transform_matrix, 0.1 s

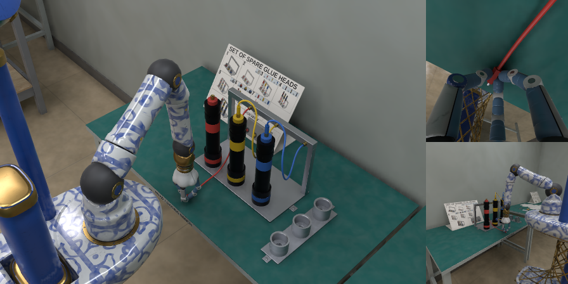R 412 105 743, 0 0 -100, 10 -99 0, 8, tips 0 -17 147, 9 6 145, -5 6 146. Base. Camera -321 -867 2132, 49 55 -68, 74 -67 0
matrix: 0.995 0.104 -0.004 0.412 0.104 -0.995 -0.002 0.105 -0.004 0.001 -1.000 0.743; gripper: 0.008; thumb: 0.000 -0.017 0.147; index: 0.009 0.006 0.145; middle: -0.005 0.006 0.146
base: 0.000 0.000 0.000

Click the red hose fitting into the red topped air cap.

matrix: 0.993 0.112 0.045 0.419 0.112 -0.994 0.013 0.107 0.046 -0.008 -0.999 0.770; gripper: 0.000; thumb: 0.000 -0.011 0.144; index: 0.006 0.004 0.143; middle: -0.001 0.000 0.142
